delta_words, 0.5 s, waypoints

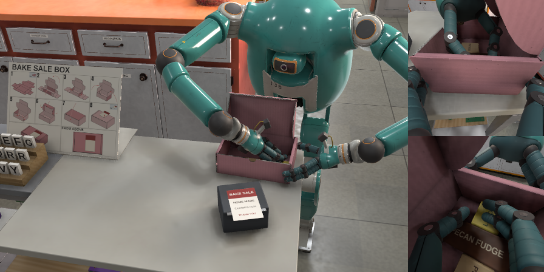R 196 798 1077, 76 63 16, 18 3 -98, 19, tips 0 -19 146, 12 18 147, -12 16 146. L 230 806 1054, -90 34 29, 31 0 95, 126, tips 0 81 141, 12 -81 142, -12 -79 143. Base. Camera 1600, -3 55 83, 100 5 0

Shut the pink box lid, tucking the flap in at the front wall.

R left 4 down 2 away 2 tipaway 0 open 1t500500500i500500500m500501501 L right 1 cw 1t500486506i500506503m500517506 B500500500
